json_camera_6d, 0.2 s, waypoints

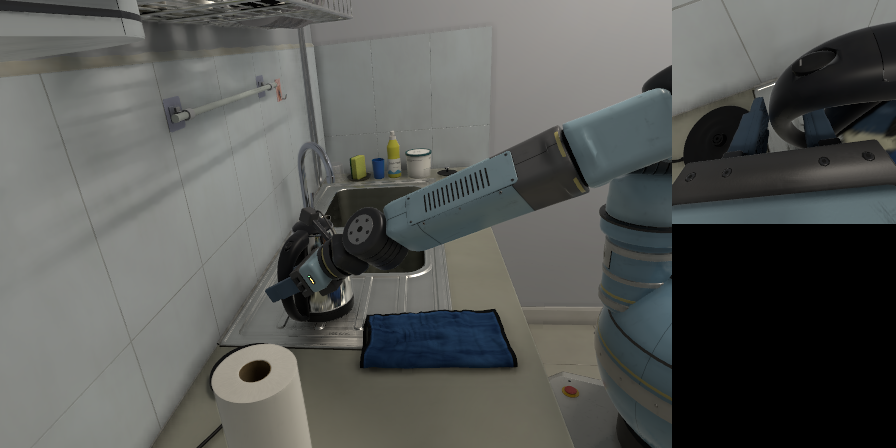R -102 116 812, -74 41 52, 38 -39 84, 38. Camera 503, -11 -92 -37
{"arm": {"position": [-0.102, 0.116, 0.812], "rotation": [-0.553, -0.822, -0.135, 0.375, -0.390, 0.841], "gripper": 0.038}}

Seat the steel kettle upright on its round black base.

{"arm": {"position": [-0.102, 0.116, 0.812], "rotation": [-0.551, -0.823, -0.138, 0.375, -0.392, 0.840], "gripper": 0.000}}
